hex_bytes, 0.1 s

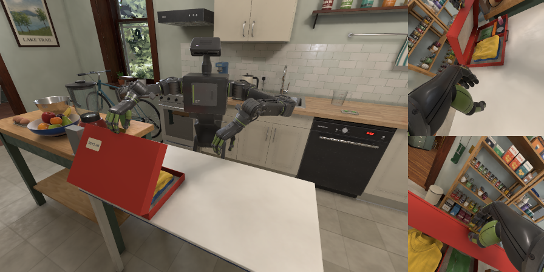R -368 345 733, -14 94 -31, -40 -34 -85, 22, tips 15 28 124, 21 65 125, 4 65 125, -12 66 122, -28 68 109. L 93 429 718, -1 100 0, 98 1 20, 46, tips 15 -16 125, 21 -77 125, 4 -78 125, -12 -78 122, -27 -79 110. Base. Camera 1469, 0 45 89, 100 -1 0

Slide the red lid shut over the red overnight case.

8128628288038097E3C868008008008008008008008008008008008008008008008008008008008008008408008008008008008008008008008008008008008008007AC8237F0
